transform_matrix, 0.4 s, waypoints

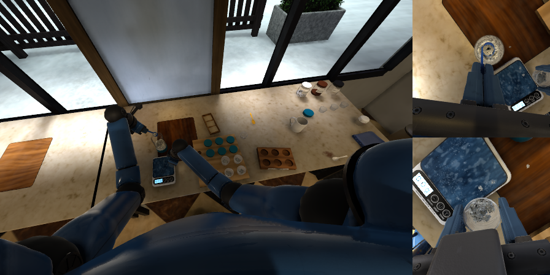R 491 115 99, 15 30 -94, 90 -44 0, 51. L 624 232 259, 31 -18 -94, -71 -70 -10, 6. Base. Head -10 57. Camera 99 -12 922, 53 -10 -84, -18 -98 0
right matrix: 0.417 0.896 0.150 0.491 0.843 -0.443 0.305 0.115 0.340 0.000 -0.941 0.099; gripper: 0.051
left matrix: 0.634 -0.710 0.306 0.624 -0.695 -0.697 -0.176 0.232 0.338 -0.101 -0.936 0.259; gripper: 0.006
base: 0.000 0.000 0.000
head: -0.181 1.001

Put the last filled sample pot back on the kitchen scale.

right matrix: 0.327 0.938 0.117 0.499 0.882 -0.348 0.319 0.187 0.340 -0.001 -0.940 0.083; gripper: 0.048
left matrix: 0.634 -0.710 0.305 0.624 -0.695 -0.697 -0.177 0.232 0.338 -0.100 -0.936 0.259; gripper: 0.000
head: -0.181 1.000
